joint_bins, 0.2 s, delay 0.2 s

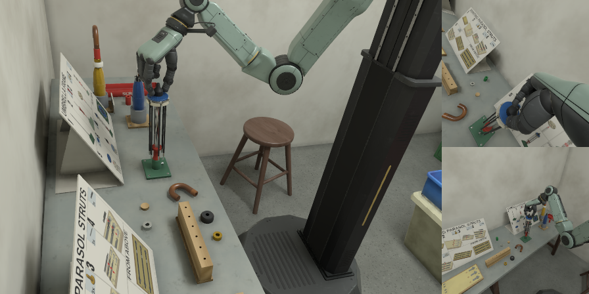R joints 18 19 110 26 -99 -33, 619 -66 292, 0 2 -100, 90 44 1, 15, tips 19 32 149, 21 78 150, 9 54 84, -13 51 75. Torso joints 735. Base. Camera 759 895 757, -29 -78 -55, -96 27 12

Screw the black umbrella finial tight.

128 128 128 128 128 128 6 124 133 128 132 123 128 128 128 128 128 128 128 128 128 128 128
